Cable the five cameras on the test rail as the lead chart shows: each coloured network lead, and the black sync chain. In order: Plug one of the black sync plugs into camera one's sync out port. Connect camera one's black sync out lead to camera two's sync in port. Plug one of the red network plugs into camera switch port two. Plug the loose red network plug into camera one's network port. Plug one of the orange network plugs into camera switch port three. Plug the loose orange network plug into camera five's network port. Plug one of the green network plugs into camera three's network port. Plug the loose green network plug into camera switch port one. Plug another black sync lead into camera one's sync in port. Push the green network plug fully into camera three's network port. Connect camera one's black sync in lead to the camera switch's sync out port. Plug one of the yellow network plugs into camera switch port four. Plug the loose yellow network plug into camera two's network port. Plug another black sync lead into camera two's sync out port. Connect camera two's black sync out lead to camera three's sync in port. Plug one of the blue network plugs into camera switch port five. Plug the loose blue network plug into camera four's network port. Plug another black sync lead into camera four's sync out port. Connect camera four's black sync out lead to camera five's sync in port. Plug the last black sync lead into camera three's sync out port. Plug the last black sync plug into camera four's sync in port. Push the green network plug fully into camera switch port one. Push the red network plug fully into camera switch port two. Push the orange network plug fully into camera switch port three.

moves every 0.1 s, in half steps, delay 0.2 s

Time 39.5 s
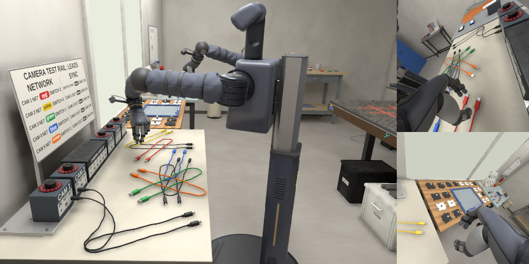C519 R487560671494600496447500585033t515522625i524571625m506571625r490540566l479539560e575535682 L433610562494600496442500582034t515478624i524429626m506429626r490460566l479461560e450538518

L502520499502438499500
L500522500502446499500
L499532498500464500500
L500540500500480500500
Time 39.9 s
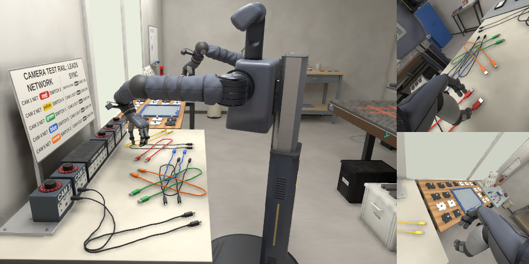C519 R487560671494600496447500585033t515522625i524571625m506571625r490540566l479539560e575535682 L434615562497600494410500544034t515478624i524429626m506429626r490460566l479461560e449544514

L500538500
L500528500
L500514500
L502504499
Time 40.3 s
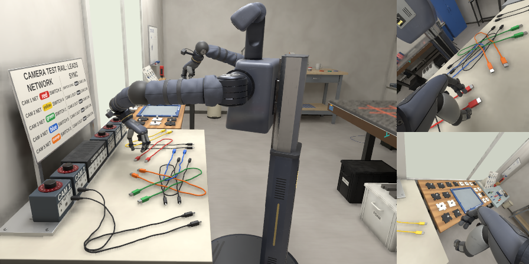C519 R487560671494600496447500585033t515522625i524571625m506571625r490540566l479539560e575535682 L433622562499600493404500527034t515478624i524429626m506429626r490460566l479461560e449549513

hold
hold
L499512498t500497501i500505500m500505500
L498526496t500496501i500506500
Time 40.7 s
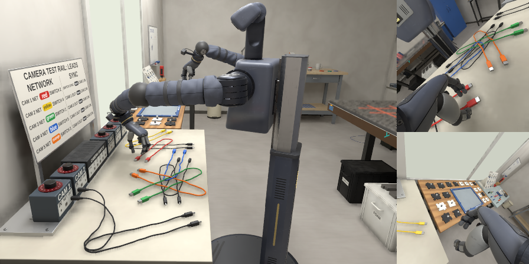C519 R487560671494600496447500585033t515522625i524571625m506571625r490540566l479539560e575535682 L434624562498600493404500527034t515478624i524429626m506429626r490460566l479461560e449550513

L500532496t500496500m500506500
L499528498m500501499
L500520500t500493498i500504499m500504499r500500499l500500499
L500512500t500497500i500501500m500501500r500500501l501500500
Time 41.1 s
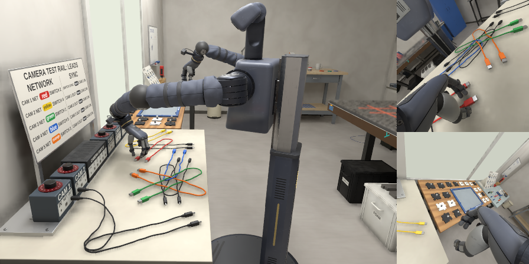C519 R487560671494600496447500585033t515522625i524571625m506571625r490540566l479539560e575535682 L433628561498600493404500527026t515475625i524434626m506434626r490460566l479461560e450552514

L500506500t500496499i500502499m500502499r499500500
Lt501493498i499504499m500504499r500500498l500499498
Lt500501500i500499500m500499501r499500500l500499500
Lt500503501m500498502r500500501l500500501
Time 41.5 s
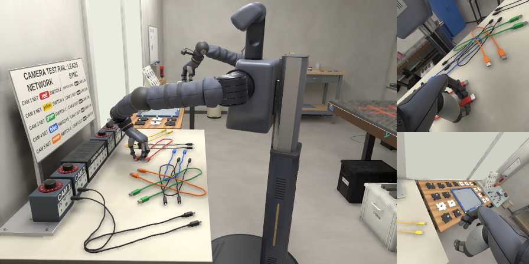C519 R487560671494600496447500585033t515522625i524571625m506571625r490540566l479539560e575535682 L433631561498600493404500527019t515470624i524437625m506436624r490460566l479461560e450554515

Lt499505502i501496501m500496502l500500501
Lm500496502
Lt500497501i500504501m500502502
Lt500496500i500505500m500503501
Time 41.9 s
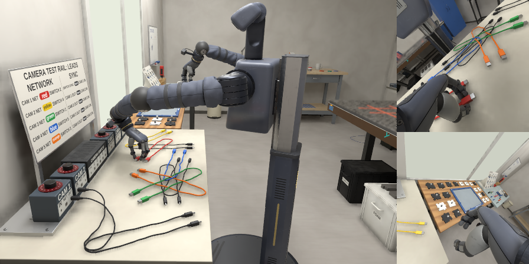C519 R487560671494600496447500585033t515522625i524571625m506571625r490540566l479539560e575535682 L433631561498600493404500527018t515470624i524435625m506437624r490460566l478461560e450554515

Lt500495500i500506500m500504501
Lt500490497i499506498m500504498r500500499
Lt501483494i498509497m500507497r500500497l501500498
Lt502480492i498510496m500509496
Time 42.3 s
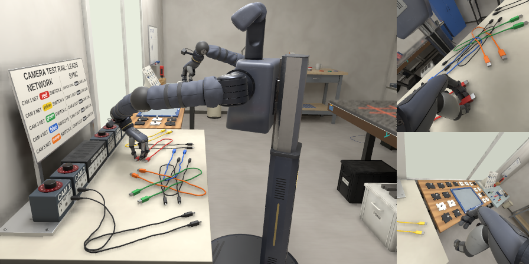C519 R487560671494600496447500585033t515522625i524571625m506571625r490540566l479539560e575535682 L434631561498600494404500527012t516467625i524440626m506440625r490460566l478460559e450554515

L499498498t502481493m499508497r500500497l501500497
L501478497r500500497
L499456498500504500500l501500498
L500436500500518500500t502482494r500500497l500500498e495454498
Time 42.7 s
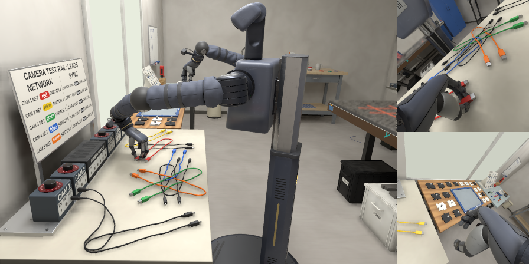C519 R487560671494600496447500585033t515522625i524571625m506571625r490540566l479539560e575535682 L433631561498600493404500527009t515465624i524441625m506440625r490460563l479460557e450554515

L502428495500534500500t502483494i498509497l500500498
L498434476500544500500r500500497l500500498
L492446456500550500500t502484494i499508497m500507497r500499497l500499498
L490460444500552500500t502484495l500499498
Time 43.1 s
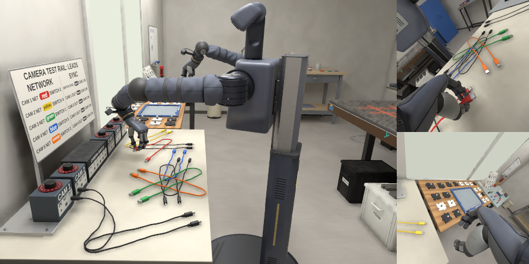C519 R487560671494600496447500585033t515522625i524571625m506571625r490540566l479539560e575535682 L433617560497600494410500543010t515465624i523441625m506441625r490460560l479460554e449545513

L490470439500554500500t502485495r500499498l500499498
L489480438498556501500t501485495r500499499
L489486438498554501500r500499499l500499499
L490494435497554499500
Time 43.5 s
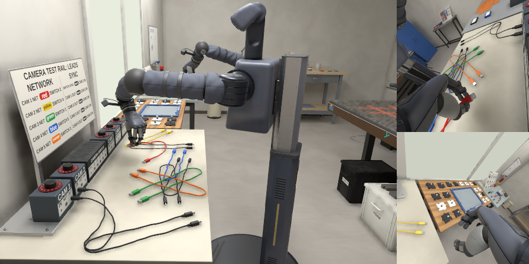C519 R487560671494600496447500585033t515522625i524571625m506571625r490540566l479539560e575535682 L431609548495600496434499575010t515465624i524441625m506441625r490459557l478459552e447537505

L489502433499554498500m500506497r499499499
L488512431500552500500
L486518432500550500500e505486443
L484524441498544501500
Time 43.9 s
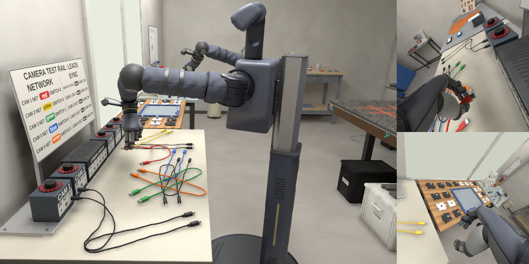C519 R487560671494600496447500585033t515522625i524571625m506571625r490540566l479539560e575535682 L429609534494600498469499595010t515465624i524441625m506440625r490458556l478458551e447532493

L480526454498534501500
L472530474500522500500
L467528490500510500500
L468516499
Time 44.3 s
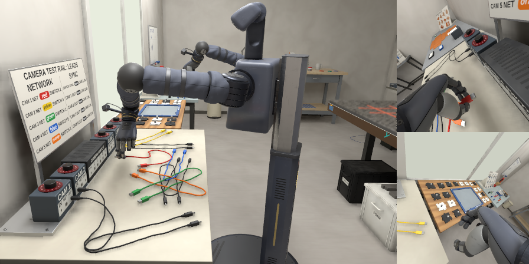C519 R487560671494600496447500585033t515522625i524571625m506571625r490540566l479539560e575535682 L425614522493600500498500600010t515465624i524441625m506440624r490458556l478458551e448530482

L478504501
L488500499
hold
hold
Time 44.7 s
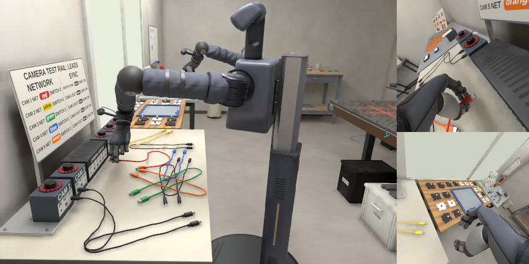C519 R487560671494600496447500585033t515522625i524571625m506571625r490540566l479539560e575535682 L419617522493600500501500600010t515465624i524441625m506440624r490458556l478458551e448532483

L500500500500502500500
hold
hold
hold
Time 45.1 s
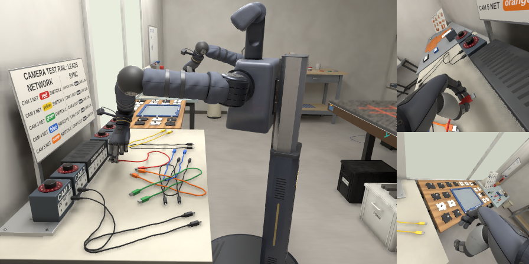C519 R487560671494600496447500585033t515522625i524571625m506571625r490540566l479539560e575535682 L419617522493600500501500600010t515465624i524441625m506440624r490458556l478458551e448532483

hold
hold
hold
hold
hold
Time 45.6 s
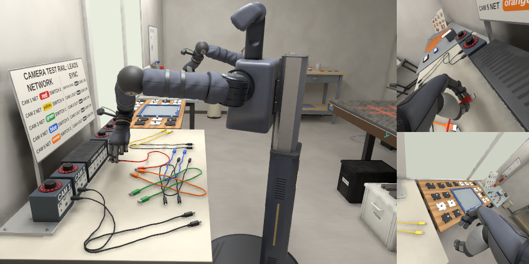C519 R487560671494600496447500585033t515522625i524571625m506571625r490540566l479539560e575535682 L419617522493600500501500600010t515465624i524441625m506440624r490458556l478458551e448532483

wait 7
Lt502484495r500499500
hold
hold
hold
hold
Lt502486495i498507498
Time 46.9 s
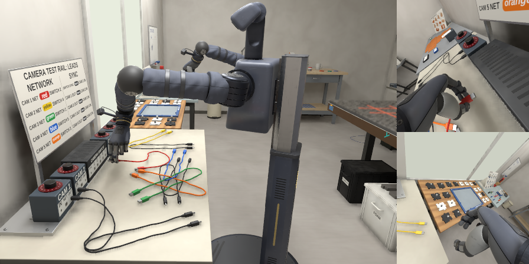C519 R487560671494600496447500585033t515522625i524571625m506571625r490540566l479539560e575535682 L419617522493600500501500600010t516465624i524441625m506440624r490457556l478458551e448532483

hold
Lm500506498
hold
hold
hold
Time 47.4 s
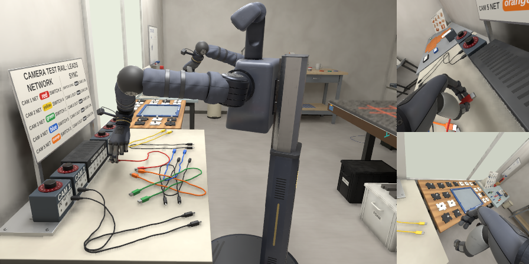C519 R487560671494600496447500585033t515522625i524571625m506571625r490540566l479539560e575535682 L419617522493600500501500600010t516465624i523440626m506441624r490457556l478458551e448532483

Lt500487496
hold
hold
L487512500496500502500
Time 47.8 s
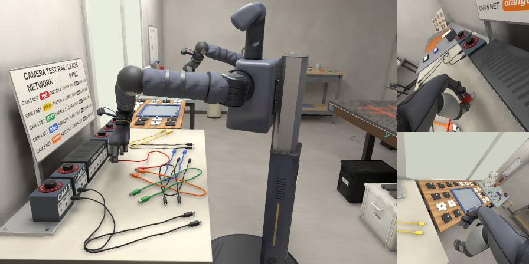C519 R487560671494600496447500585033t515522625i524571625m506571625r490540566l479539560e575535682 L419617522493600500501500600010t516465624i523440626m507440625r490457556l478458551e448532483

L473524501495502503500t500488496m499505498
L464526501i499507498
L463518499t500489496
L470510498
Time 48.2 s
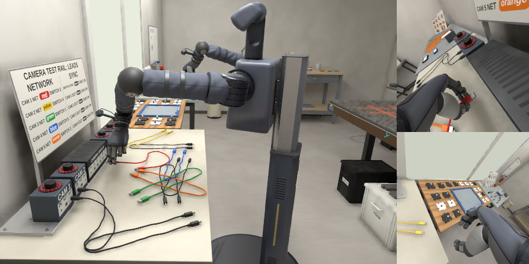C519 R487560671494600496447500585033t515522625i524571625m506571625r490540566l479539560e575535682 L416620522492600498502502600010t516465624i523440626m507441625r490457556l478458551e448534485

L477504499
L482502501
L487500500t500486496
L487500500t500486495i499508497
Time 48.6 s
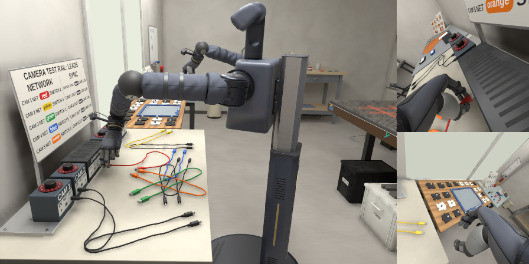C519 R487560671494600496447500585033t515522625i524571625m506571625r490540566l479539560e575535682 L409622522492600498502502600010t516466624i523440626m506441625r490457556l478458551e447537488

L487500500
Li499507497m500506497
Lt502486496
L496498500
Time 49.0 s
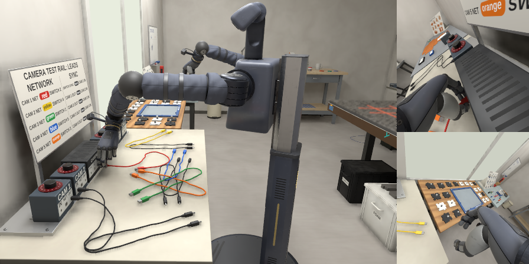C519 R487560671494600496447500585033t515522625i524571625m506571625r490540566l479539560e575535682 L406623522492600498502502600010t514465624i523441625m506440625r490457556l478458551e447537489

Lt503484495i499508498m500507497
Lt503483494
hold
L493500499t503478491i498511496m499510495
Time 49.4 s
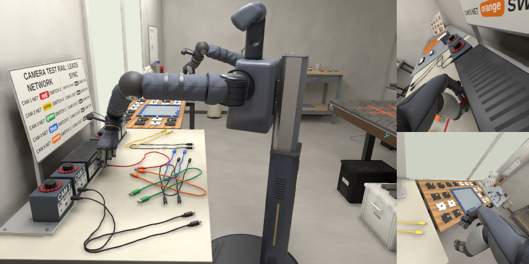C519 R487560671494600496447500585033t515522625i524571625m506571625r490540566l479539560e575535682 L406622522492600498502502600010t514465624i524441625m506440625r490457556l478458551e447537489

L489500501499496503500t505467484i497517493m499516492
L484500504t506465482i497518492m499517491
L482502505500496500500t506464482i497519492m499518491
L478500505t507465482
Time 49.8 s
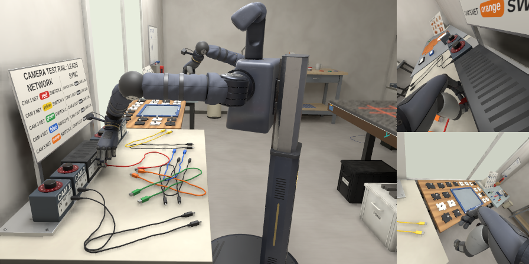C519 R487560671494600496447500585033t515522625i524571625m506571625r490540566l479539560e575535682 L406622522492600498501503600009t514464624i524441625m506440625r490457556l478458551e447538490

L474502507501498502500
L473504510m494519490
L475504509t508465481m494517491
R495504503 L476504511
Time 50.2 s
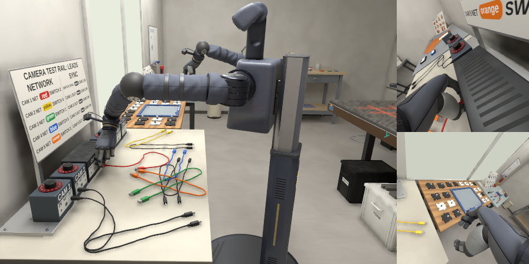C519 R488560671494600497447500585033t515522625i524571625m506571625r490540566l479539560e575535682 L404622522493600497498503600008t512464623i525442625m511440625r490457556l478458551e447539492

hold
hold
hold
L492502502t506476490i498513495m503513494
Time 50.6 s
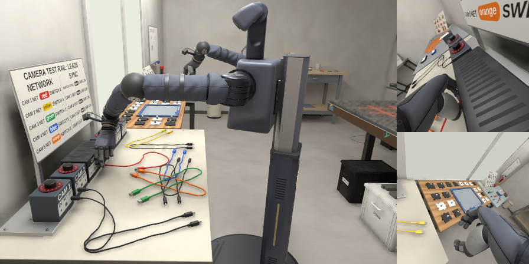C519 R488560671494600497447500585033t515522625i524571625m506571625r490540566l479539560e575535682 L403622522492600496497503600008t510463623i524441625m502440625r490457556l478458551e447539493

L503498496t501494498i499503499m501503499
R492502502 L504494495t500501500i500499500m499499500
L504488498t499502500i500498500m498498500
R502498499 L504474500t500502500i500496500m499496500
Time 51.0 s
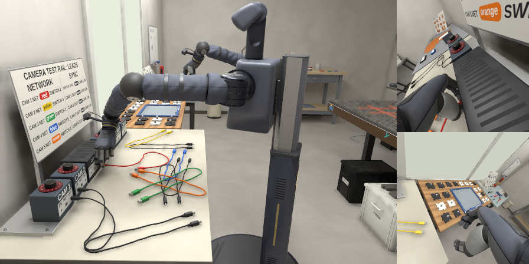C519 R487560671494600496447500585033t515522625i524571625m506571625r490540566l479539560e576535682 L403622522491600497498503600009t510464623i524441625m504440625r490457556l478458551e447539492

R501498497 L508464498t500505500i500495500m500494500r500500501l500500501
L519456497t503511500i500489500m501490500r500502503l501502503
L534452500502498499500t504510501i500492500m503493500r500503504l500501503
R502500499 L559454509502494499500t504507501r500503504l501502505e506464481
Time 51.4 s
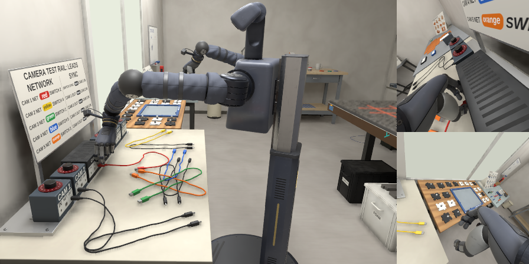C519 R487560671494600496447500585033t515522625i524571625m506571625r490540566l479539560e575535682 L404617522491600497499503600016t510468623i524437626m502436625r490457556l478458551e447535489

L584466516499488498500m503499500r500501506
L593484525499480498500t502501500l500500503
R501500502 L591502535502474499500t501500500l500500502
L589514538504470498500r500500502l500500502
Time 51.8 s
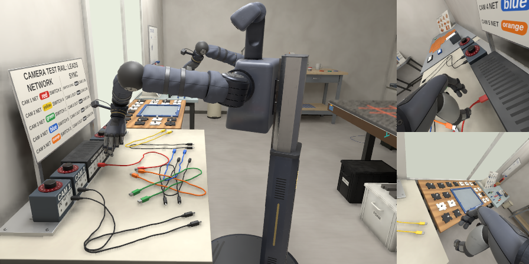C519 R487560671494600496447500585033t515522625i524571625m506571625r490540566l479539560e575535682 L416608523492600498494502600034t514478624i524429626m505429625r490460562l478461556e448529485

L583522537503470496500
L568536529503474496500r500500501
L550548521502480499500l501500501
L526552511
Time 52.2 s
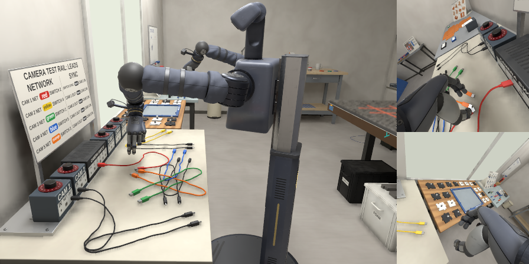C519 R487560671494600496447500585033t515522625i524571625m506571625r490540566l479539560e575535682 L435610531492600498474500597034t515478624i524429626m506429625r490460566l478461559e448531488

L508550502501496497500
L500538500
L499526498500500500500e499510507
L500512500e500498504
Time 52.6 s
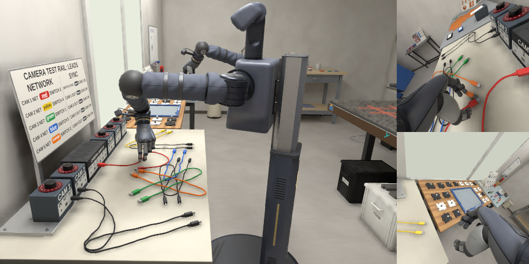C519 R487560671494600496447500585033t515522625i524571625m506571625r490540566l479539560e575535682 L442621534493600497465500594034t515478624i524429626m506429625r490460566l479461560e447538492

hold
R500500500
hold
L504500500t500496500i500505500m500504500
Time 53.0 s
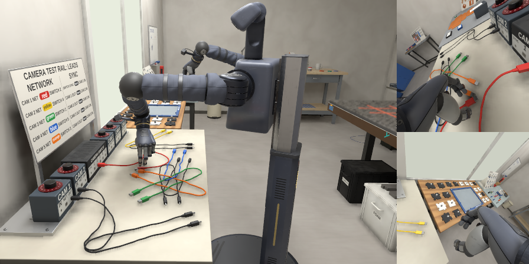C519 R487560671494600496447500585033t515522625i524571625m506571625r490540566l479539560e575535682 L442624534493600497465500594034t515478624i524429626m506429625r490460566l479461560e447539493

L527502508t500495500i500506500m500505500
L549504515t500495500i500506500m500505500
L549512515500498500500t500495500i500504500m500505500
L535522511t500497499i500502499m500501499
